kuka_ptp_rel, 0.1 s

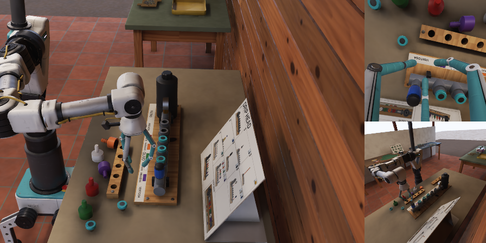R joints 110 79 -97 89 -87 97 118, 498 -481 128, 0 1 -100, 31 95 1, 44, tips 0 -28 200, 25 14 200, -24 14 199. Torso joints 269. Base. Camera 652 -1530 1024, 0 83 -56, 100 2 2

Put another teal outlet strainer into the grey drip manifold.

PTP_REL {A1 -1.33, A2 1.79, A3 -0.18, A4 -0.83, A5 -0.58, A6 -1.47, A7 -2.62}
GRIP(43.5)
